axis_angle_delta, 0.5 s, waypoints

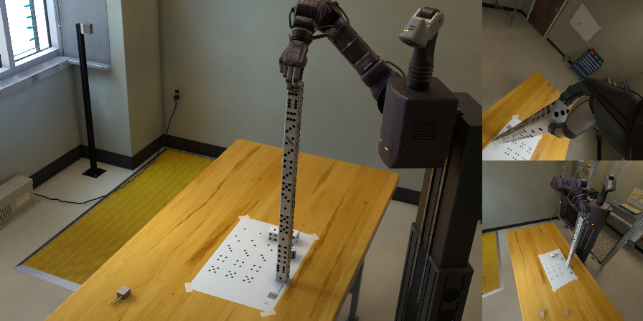R 388 -8 666, 2 1 -100, 45 89 2, 33, tips 12 13 104, 20 59 105, 5 58 105, -8 36 47, -18 35 42. Base. Camera 661 1537 1261, -7 -88 -47, -100 7 2

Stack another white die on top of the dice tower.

position: 0.1 -0.1 0.0; gripper: 6.0; thumb: 0.0 -1.1 0.0; index: 0.1 1.6 0.0; middle: 0.0 1.7 0.0; ring: 0.0 -0.1 0.4; little: 0.0 -0.1 0.3
base: 0.0 0.0 0.0
